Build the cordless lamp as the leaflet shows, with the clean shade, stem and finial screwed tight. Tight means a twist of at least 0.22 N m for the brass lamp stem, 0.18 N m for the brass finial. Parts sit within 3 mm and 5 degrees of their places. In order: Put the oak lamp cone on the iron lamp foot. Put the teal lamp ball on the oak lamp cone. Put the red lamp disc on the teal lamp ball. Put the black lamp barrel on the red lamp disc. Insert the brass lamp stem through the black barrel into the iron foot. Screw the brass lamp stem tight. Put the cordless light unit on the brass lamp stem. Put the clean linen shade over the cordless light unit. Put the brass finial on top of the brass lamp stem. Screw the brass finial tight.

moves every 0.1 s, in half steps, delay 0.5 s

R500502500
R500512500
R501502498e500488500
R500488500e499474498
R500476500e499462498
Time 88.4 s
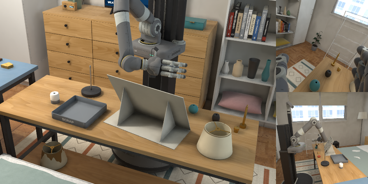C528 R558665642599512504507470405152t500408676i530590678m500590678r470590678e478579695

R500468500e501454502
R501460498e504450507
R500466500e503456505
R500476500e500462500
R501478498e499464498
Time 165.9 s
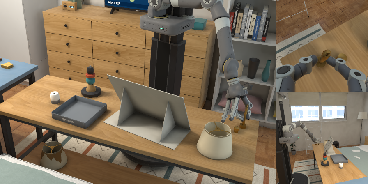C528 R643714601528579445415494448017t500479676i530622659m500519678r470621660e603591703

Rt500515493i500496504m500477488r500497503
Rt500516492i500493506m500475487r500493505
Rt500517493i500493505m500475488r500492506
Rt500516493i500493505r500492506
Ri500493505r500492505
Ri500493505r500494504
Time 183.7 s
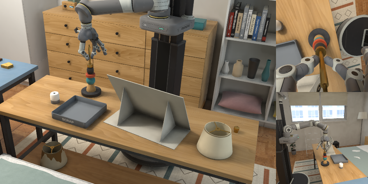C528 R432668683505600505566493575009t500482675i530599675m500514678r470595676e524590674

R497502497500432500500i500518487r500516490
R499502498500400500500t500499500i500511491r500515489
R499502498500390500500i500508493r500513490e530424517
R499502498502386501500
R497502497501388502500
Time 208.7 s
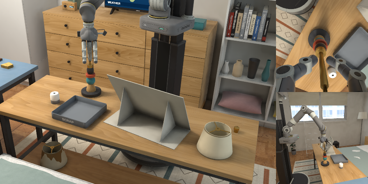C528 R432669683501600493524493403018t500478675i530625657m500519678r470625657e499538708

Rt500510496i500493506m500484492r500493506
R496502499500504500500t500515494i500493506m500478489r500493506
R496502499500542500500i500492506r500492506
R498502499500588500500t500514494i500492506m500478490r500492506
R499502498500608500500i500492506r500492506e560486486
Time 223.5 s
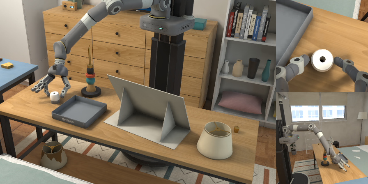C528 R384717654492579439401498510058t500457676i530623659m500539677r470623659e460601706

Rt500512500m500488500
Rt500512500m500488500
Rt500502499m500497499
Rt500506498i500496503m500488496r500497503
Rt500514496i500493506m500477492r500493506
Rt500518495i500493506m500472491r500493506
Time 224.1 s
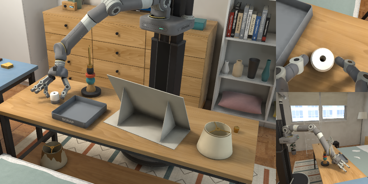C528 R384719654492579439401497510057t500458676i530625657m500539678r470625657e460602706

Rt500518495i500492506r500492506
Rt500520495i500492506m500472491r500492506
Ri500492506r500492506
Ri500492505r500492505
Ri500492505m500471491r500492505
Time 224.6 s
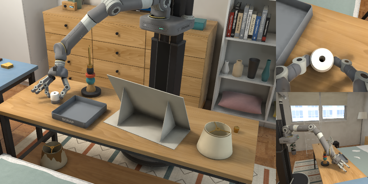C528 R384719654492579439401498510046t500464675i530620661m500533677r470620661e460602706

Ri500493504r500494504
R494494498i500493504r500493504
R494474498t500518495i500494503m500470490r500496502
R497448497500504500500
R502426501500508500500i500496502r500498501
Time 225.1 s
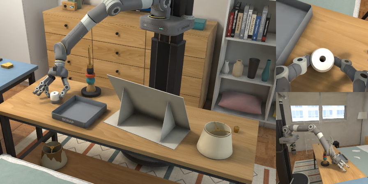C528 R384719654492579439401498510045t500465675i530607670m500533677r470608670e460602706

R507410504500508500500e540376491
R515400506501510498500i500497501r500497501
R522398510501512498500
R527400514502512499500i500498500r500498501
R534404518502514499500r500497501
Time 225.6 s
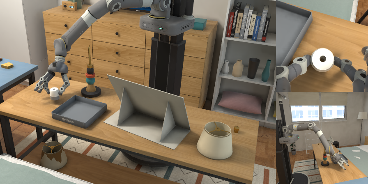C528 R384710654490579439401497512045t500465675i530599675m500533678r470601674e461596705

R540406522501514498500
R545408525501514498500
R548410528502514499500e587380537
R554416530502512499500e591386545
R558422531501512498500
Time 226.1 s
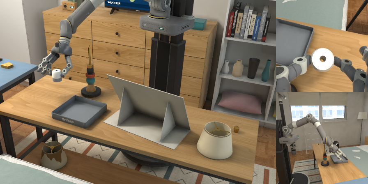C528 R390682658483579441403497524045t500465675i530595676m500533678r470597675e472569703

R556428531501512498500
R551436531502510499500
R549446526502508499500
R545456525501508498500
R537464523501506498500
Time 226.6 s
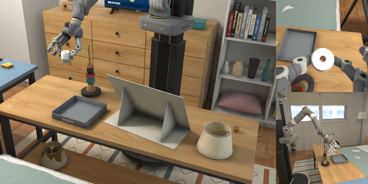C528 R404656666475578443407497537045t500465675i530594676m500533678r470595676e491543708

R530472517502504499500
R521480512
R514486508500502500500
R507492506
hold
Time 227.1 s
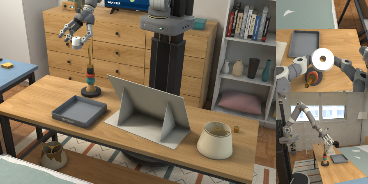C528 R418640675470578446411498546045t500465675i530594676m500533678r470595676e508525721

hold
hold
hold
hold
R496498499
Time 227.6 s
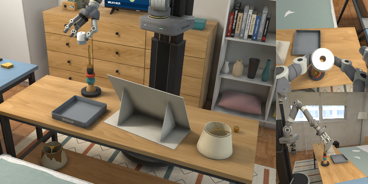C528 R424635678469578446412498548045t500465675i530594676m500533678r470595676e514519729

hold
hold
hold
R505504504
R514504510
R520504516
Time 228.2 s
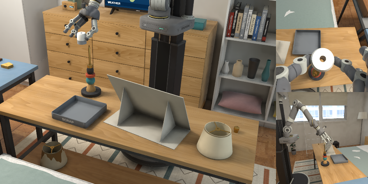C528 R424635678469579446412498548045t500465675i530594676m500533678r470595676e515519729

R524506519
R523508515
R517510513
R512512510502500499500
R507510504
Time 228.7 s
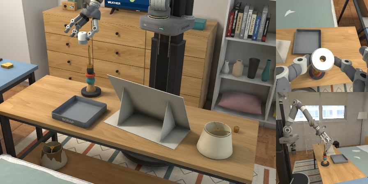C528 R426635680469579446412498548045t500465675i530594676m500533678r470595676e515518731

R501510502
R499512502
R496512499
R497510497
R496510499
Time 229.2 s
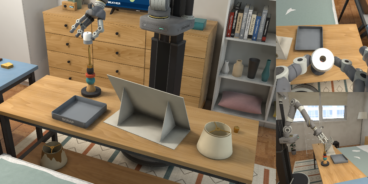C528 R432637684469579447412498548045t500465675i530594676m500533678r470595676e517516736

R496512499
R496514499
R497516497
R497516497
R496516499
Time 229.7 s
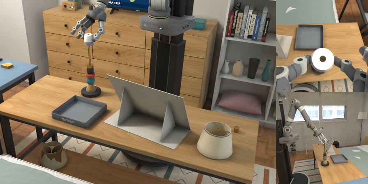C528 R433640685469579447412498548045t500465675i530594676m500533678r470595676e517516735

R496516499
R496516499
R496510499
hold
hold
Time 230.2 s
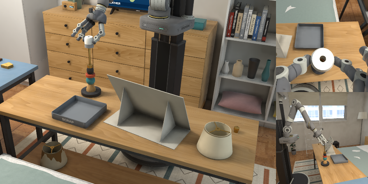C528 R433643685469579447412498548045t500465675i530594676m500533678r470595676e515518732

R496524499
R496550499e498504491
R495570496
R496578499
R496574501
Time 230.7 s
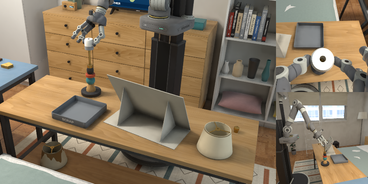C528 R433646685469579447412498548045t500465675i530594676m500533678r470595676e514519730

R496562499
R498546499499500502500
R498532501
R496516501
R496506499
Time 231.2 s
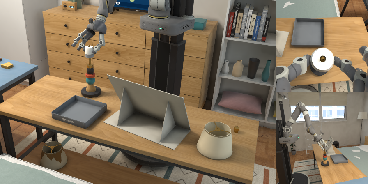C528 R433660684470579447412498547045t500465675i530594676m500533678r470595676e509528717

hold
hold
Rt500509498m500484496
Rt500501500m500499500
Rt500499500m500501500
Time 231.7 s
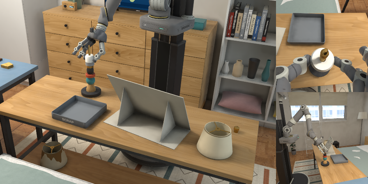C528 R433671685469579447412497547045t500465675i530594676m500533678r470595676e504536708

Rt500498500m500503500
Rt500497500m500503500
Rt500494500i500509496m500505500r500509496
Rt500494500i500516492r500517491
Rt500496500i500517491r500517490
Ri500516489m500502500r500516489
Ri500514489r500514490
R497488497t500492500i500511491m500509500r500511492
R497462497t500484500m500517500r500506495
R498434499t500477500m500523500
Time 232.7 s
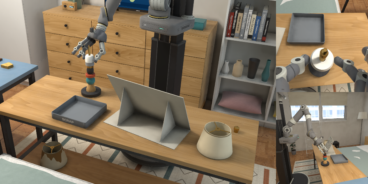C528 R433671685469579447412497548057t500458676i530603672m500539678r470603672e504536708

R498412499t500475500i500502499m500526500r500502498
R504404493501498498500t500473500m500526500
R513402485500494500500t500475500m500522500
R529412471500492500500t500484499m500513499
R548428456500492500500t500492499
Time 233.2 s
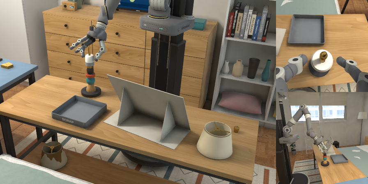C528 R432666685469579447412497548074t500451676i530623658m500548678r470623658e506533711

R563446441500492500500t500496500
R571462435500490500500t500498500
R574474432498488499500t500499500
R576482432498490499500
R578490431498490499500
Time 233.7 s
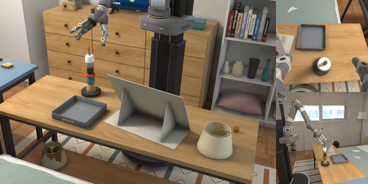C528 R437641682471578445411498545147t500415676i530625657m500585678r470622659e518516735

R578494431498488501500
R578498431498488501500
R580500431498488499500
R580504431498488499500
R581506429498486499500
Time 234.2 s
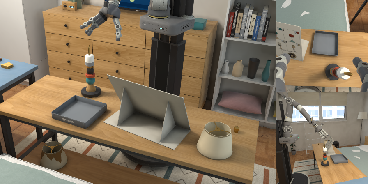C528 R457629665475578442407498537151t500412676i530625657m500586678r470622659e526511748

R581508429498486499500
R580508431496488499500
R582506432496488501500
R582508432496486501500e522498510
R580510431496486499500
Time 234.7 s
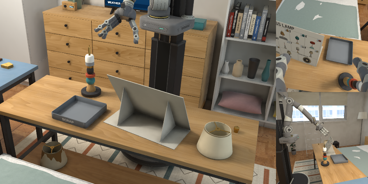C528 R481627646481577439404497526151t500411676i530625657m500586678r470622659e530511746

R582510430498486499500
R581508429496488499500
R581510429496488499500
R580512431498488499500
R582512430496486499500
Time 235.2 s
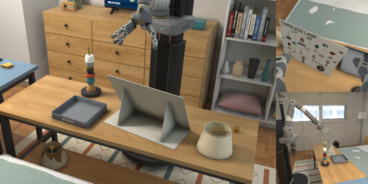C528 R504628628489575435401498514151t500411676i530625657m500586678r470622659e536514737

R582514430496486499500
R578514431496488499500
R583514428496488499500
R583516428496488499500e549518487
R581518428496488499500e551522488
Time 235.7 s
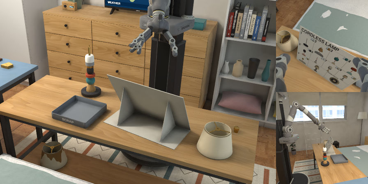C528 R527631609497574433400498502151t500411676i530625657m500586678r470622659e544520725

R581518428496490499500e547524488
R579518429496490499500e545526488
R579520429496490499500e545530488
R579524429496490499500
R579526429498490499500
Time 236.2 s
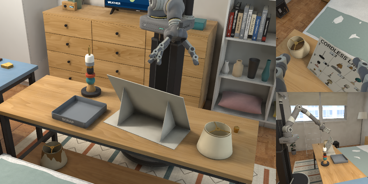C528 R550635591506572431401499490152t500411676i530625657m500586678r470622659e553529713

R581526429496490499500
R579530429496490499500
R568542436497492497500
R555560447496494499500
R534578462496496499500
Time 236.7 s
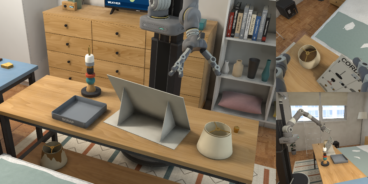C528 R573641573513571431402498480152t500411676i530625657m500586678r470622659e566545701

R512594479
R497600489
R494594492
R496586493e491510493
R496574491
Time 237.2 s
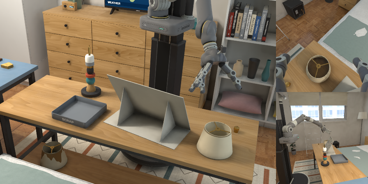C528 R594652557519571432404498472152t500411676i530625657m500586678r470622659e575567691

R499564489
R497552489
R499540489
R498532491
R499520489
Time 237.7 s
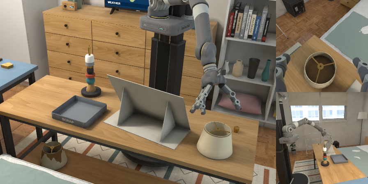C528 R596677555520570431404499471152t500411676i530625657m500586678r470622659e572581684

R501510490
hold
hold
hold
hold
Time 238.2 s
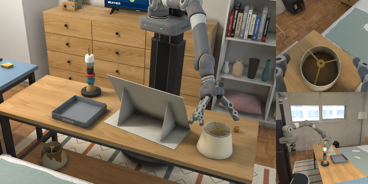C528 R595690554520570431404498471152t500411676i530625657m500586678r470622659e568590680

R503504490
hold
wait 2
R499520489t500503501m500496502r500502498
R499538489498500499500t500508503i500497502m500487504r500499500
R499550487t500503501i500499500m500495502r500502498
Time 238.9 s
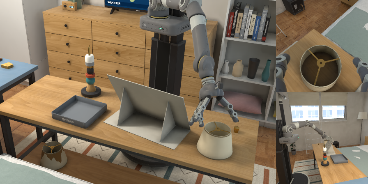C528 R596691554520569431404499471152t500411676i530625657m500586678r470622659e568591680

R500546485t500509503i500497502m500486503r500500499
R502538486t500515503i500493506m500477503r500498501
R502530484t500516503m500476503r500495504
R501516484501502498500t500492496i500504497m500516495r500508493
Rt500488496i500507494m500522494r500513489
Rt500488495m500524493r500512490
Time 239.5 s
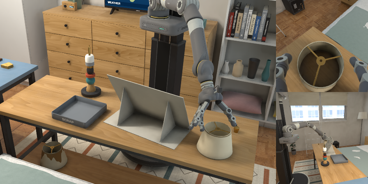C528 R595698555520569430404498471139t500416678i530622659m500578681r470619662e565595678

R501504484t500495498m500507498r500505496
Rt500499500m500499501r500501499
Rt500504500m500493501
R504502485t500507501i500499501m500493502
R506502485t500504500i500501500m500497500
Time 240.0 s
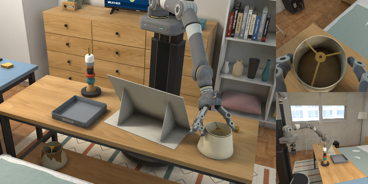C528 R595703555520569430404499471138t500417677i530622659m500579680r470619662e563600677

Rt500510500m500491500r500502498
Rt500509500m500489500
R502504486500500500500t500508500m500489500
Rt500497500m500496499
Rm500498500
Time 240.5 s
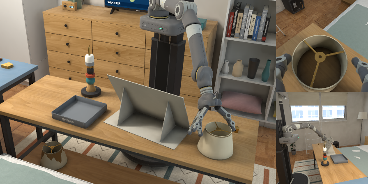C528 R595704554520569430404499471142t500416676i530624657m500582678r470623659e563600677

Rt500502501i500498501m500492501r500500499
Rt500511502i500494505m500482502r500496503
R502502486t500513502i500491507m500481501r500493506
Rt500513501i500493506m500481500r500494505
Rt500513501i500495503r500495503
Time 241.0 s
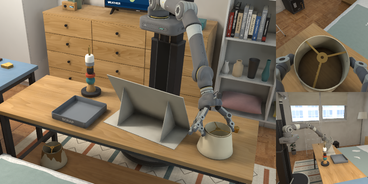C528 R596704554520569430404499471124t500424676i530624658m500571678r470622659e563601677

Ri500498502r500495503
Ri500496502m500482501
Ri500493504r500501499
hold
R502500486i500493504m500481501
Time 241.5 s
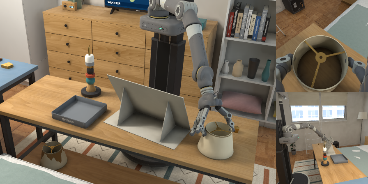C528 R596704554520569430404499471120t500424676i530612668m500567678r470614666e563601677

R502482486
R502460486
R501434490i500497501
R500414494502500501500
R498398493
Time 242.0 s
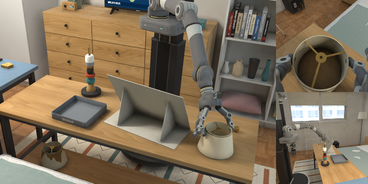C528 R596704554520569430404499471120t500424676i530604672m500568678r470603674e563601677

R499396498i500497501
R497396497e550408550
R496394499504500501500e549414554
R489398509e530402556
R476404526e514386560
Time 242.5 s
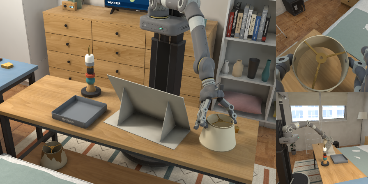C528 R596689554520569430404499471120t500424676i530598675m500568678r470602674e567590680

R462416545
R454430560
R447444570
R444452573
R441458577502500501500
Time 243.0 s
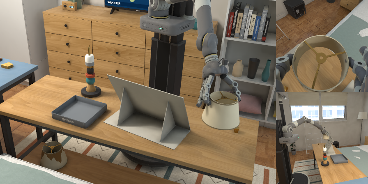C528 R595660556520570431404499471120t500424676i530595676m500568678r470602674e574572688

R438464578e450402586
R436468579e452410588
R434472579502502501500e453418591
R432474578502506501500
R430478578502508501500
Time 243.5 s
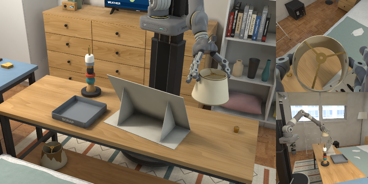C528 R583641573520569430404499471120t500424676i530595676m500568678r470602674e564544701

R428478577502510501500
R427480575504512499500
R425482572502514499500
R423484572502514501500
R419488571502514501500
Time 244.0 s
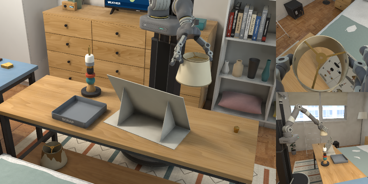C528 R566630595518569430403499474120t500424676i530595676m500568678r470602674e549525717

R418486568502514501500
R416490568502516501500
R415490565502516501500
R413492563502516501500
R411494558504516501500
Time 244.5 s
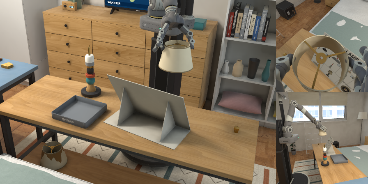C528 R546623616510569428401499485120t500424676i530595676m500568678r470602674e540515736

R409500555504516499500
R407502555504518499500
R405504554504518501500
R405506550502516501500
R405510548502516499500
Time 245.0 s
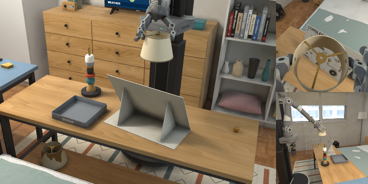C528 R523618635500569427400499500120t500424676i530595676m500568678r470602674e533510755

R402512545502518501500
R400512544500518500500
R401514542500516500500
R399516542500516500500
R398518537500516500500
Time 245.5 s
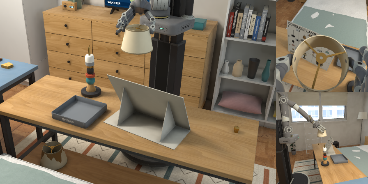C528 R498615651489570429401499515120t500424676i530595676m500568678r470602674e529509768

R398520537500514500500
R398522537502514501500
R396522535500514500500
R399526532500514500500
R406538529500514500500
